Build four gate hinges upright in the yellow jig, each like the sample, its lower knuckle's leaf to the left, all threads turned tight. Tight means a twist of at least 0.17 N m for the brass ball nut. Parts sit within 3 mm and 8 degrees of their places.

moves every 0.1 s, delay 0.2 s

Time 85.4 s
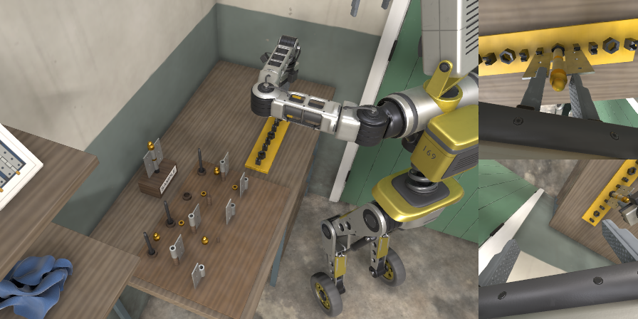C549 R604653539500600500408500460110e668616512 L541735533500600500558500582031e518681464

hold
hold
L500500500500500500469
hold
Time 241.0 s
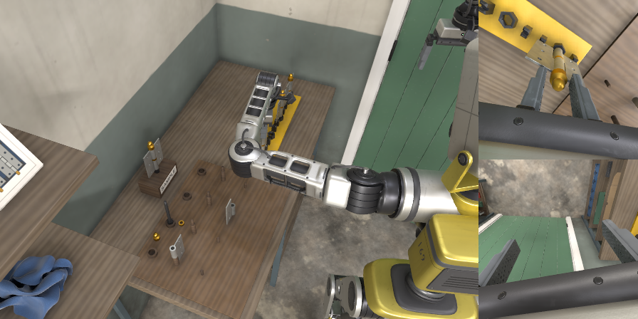C549 R636653462500600500401500511110e679616407 L520735482500600500506500400031e503687412

L500500500501441500500
L500500500501441500500
L500500500500440500500
L500500500500440500500
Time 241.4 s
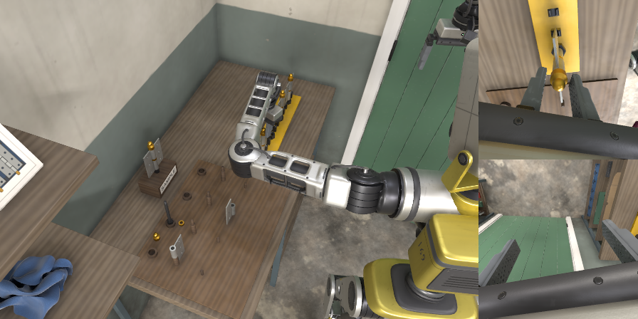C549 R636653462500600500401500511110e679616407 L520735482500600500581500441031e503687412

L500500500500441500500
L500500500500441500500
L500500500500441500500
L500500500500441500500
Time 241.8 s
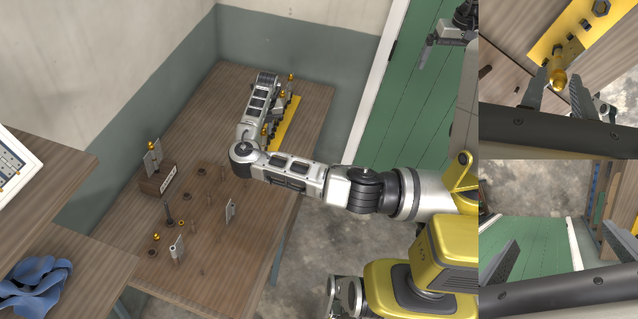C549 R636653462500600500401500511110e679616407 L520735482500600500597500526031e503688412

L500500500500440500500
L500500500500440500500e500498501
L500500500500441500500
L500500500500441500500
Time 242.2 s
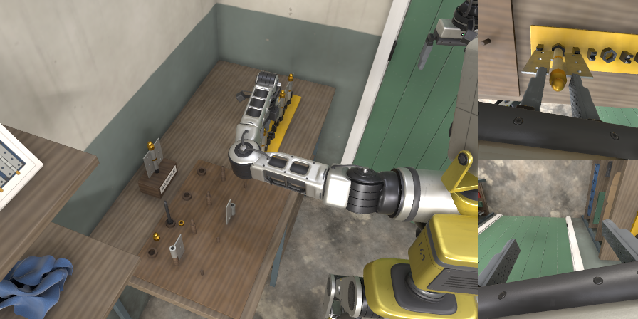C549 R636653462500600500401500511110e679616407 L520735482500600500541500591031e503688412

L500500499500441500500
L500500500500440500500
L500500500500440500500
L500500500500454500500
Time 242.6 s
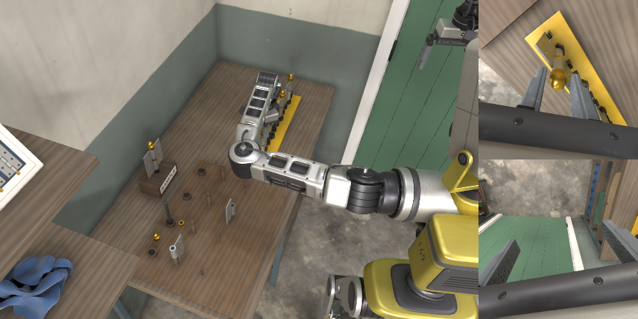C549 R636653462500600500401500511110e679616407 L520735482500600500455500589031e503688412

L500500500500478500500
L500500500500494500500
hold
hold
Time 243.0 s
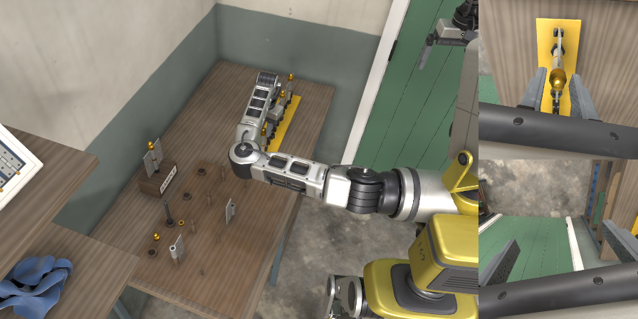C549 R636653462500600500401500511110e679616407 L520735482500600500416500554031e503688412

L500500500500500500469
hold
hold
hold
L500500500500514500500
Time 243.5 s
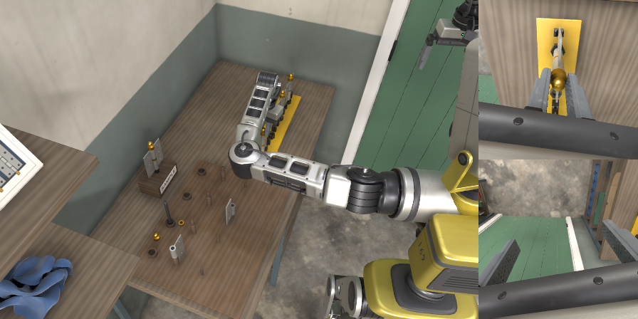C549 R636653462500600500401500511110e679616407 L520735482500600500416500554020e503688412

L500500500500537500500
L500500500500553500500
L500500500500559500500
L500500500499560500500
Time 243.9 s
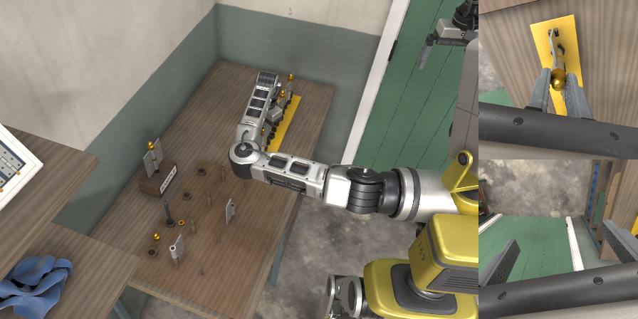C549 R636653462500600500401500511110e679616407 L520735482500600500440500580020e503688412

L500500500499559500500
L500500500500559500500e499496499
L500500499500560500500
L500500500500560500500
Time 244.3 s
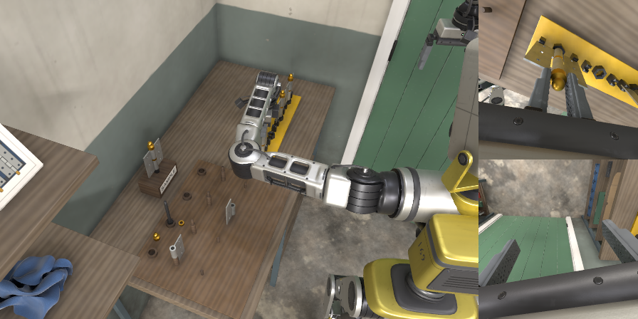C549 R636653462500600500401500511110e679616407 L520735482500600500523500597020e503688412

L500500500499559500500
L500500500499559500500
L500500500500560501500
L500500500500560500500
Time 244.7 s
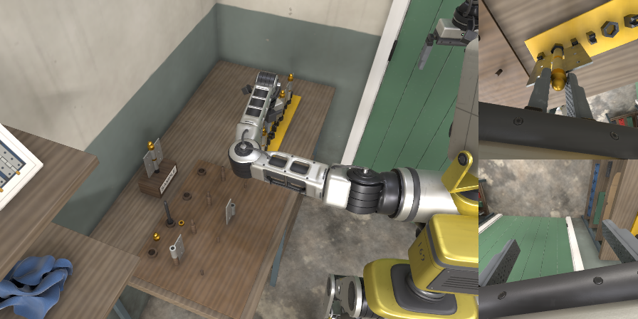C549 R636653462500600500401500511110e679616407 L520735482500600500590500543020e503687412

L499500500500559500500
L499500500500559500500
L500500500500559501500
L500501500500559501500
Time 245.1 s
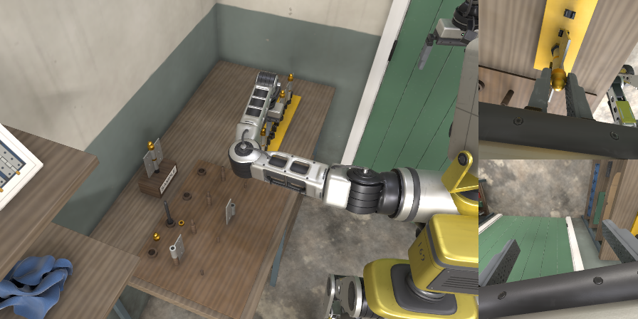C549 R636653462500600500401500511110e679616407 L520735482500600500590500457020e503688412

L499501500500560500500
L499501500500560500500
L500501500500559500500
L500501500500559500500e499495499
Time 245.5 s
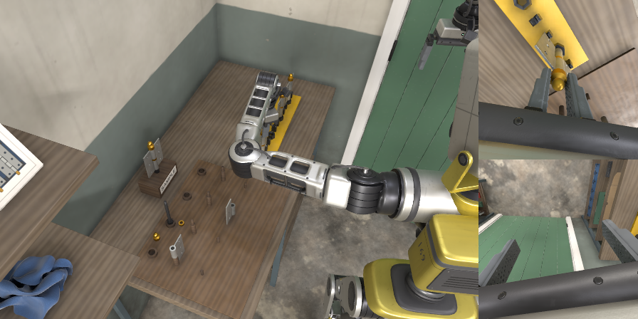C549 R636653462500600500401500511110e679616407 L520735482500600500524500403020e503688412

L500501500500560500500
L500501500500560500500
L500501500500559500500
L500501500500559500500
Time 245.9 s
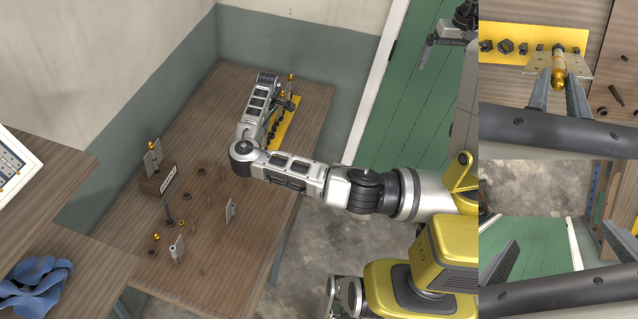C549 R636653462500600500401500511110e679616407 L520735482500600500440500420020e503686412

L500501500500560500500
L500501500500547500500
L500500500500523500500
hold
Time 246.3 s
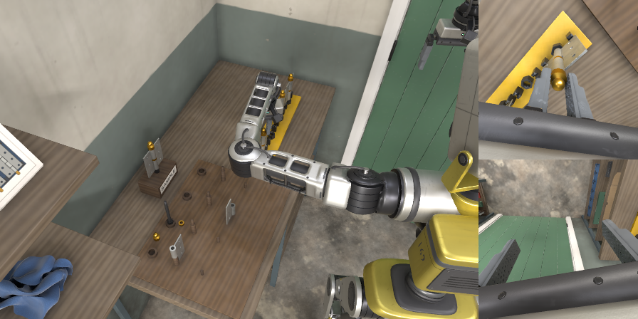C549 R636653462500600500401500511110e679616407 L520735482500600500400500500020e503686412

hold
L500500500500500500511
hold
hold
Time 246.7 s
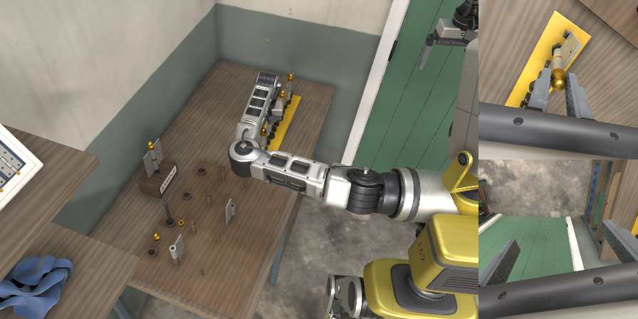C549 R636653462500600500401500511110e679616407 L520735482500600500400500505020e503686412

hold
L500500500500496500500
L500500500500477500500
L500500500500456500500
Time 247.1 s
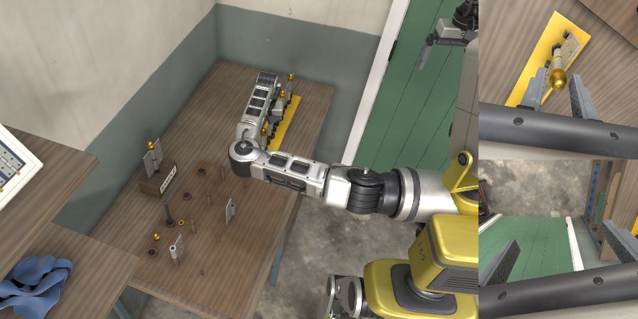C549 R636653462500600500401500511110e679616407 L520735482500600500400500505031e503686412

L500500500500447500500
L500500500500445500500
L500500500500445500500
L500500501500445500500
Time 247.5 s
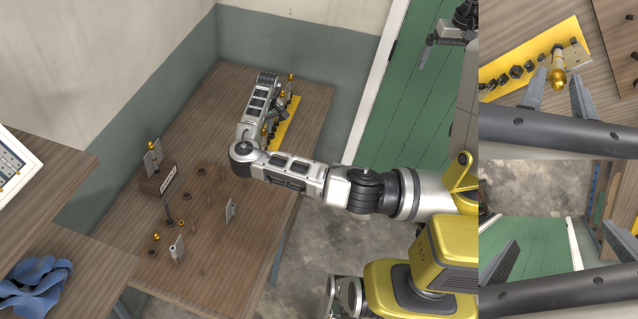C549 R636653462500600500401500511110e679616407 L520735481500600500417500445031e503687412

L500500500500444500500
L500501500500444500500
L500500500500445500500
L500500500501445500500
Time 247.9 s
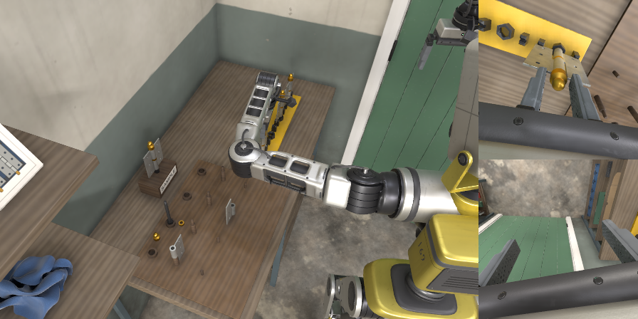C549 R636653462500600500401500511110e679616407 L520735482500600500485500401031e503687412

L500500500501445500500e499497499
L500500500500445500500
L500499500500445500500
L500500500500445500500
